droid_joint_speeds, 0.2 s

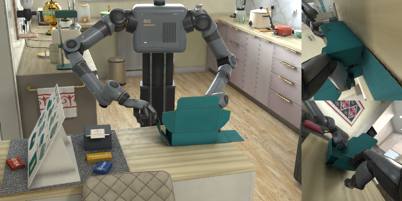R joints 35 60 -70 91 -35 23 85, 511 -76 976, 13 35 -93, 33 87 37, 44, tips 17 17 124, 26 77 125, 6 77 125, -13 40 67. L joints -12 37 -30 102 9 -4 -56, 531 224 915, 87 19 -45, -21 98 1, 0, tips 14 -31 109, 24 -46 106, 6 -45 63, -14 -43 56. Torso joints 826. Base. Camera 2188 -117 1686, -94 3 -34, 3 100 0

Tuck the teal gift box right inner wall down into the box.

[0.00, 0.03, 0.00, 0.03, 0.00, -0.01, 0.01, 0.54, 0.000, 0.000, 0.000, 0.000, 0.000, 0.000, 0.000, 0.000, 0.000, 0.000, 0.000, 0.000, 0.00, 0.00, 0.00, 0.00, 0.00, 0.00, 0.00, 1.00, 0.000, 0.000, 0.000, 0.000, 0.000, 0.000, 0.000, 0.000, 0.000, 0.000, 0.000, 0.000, 0.000, 0.000, 0.000, 0.00]
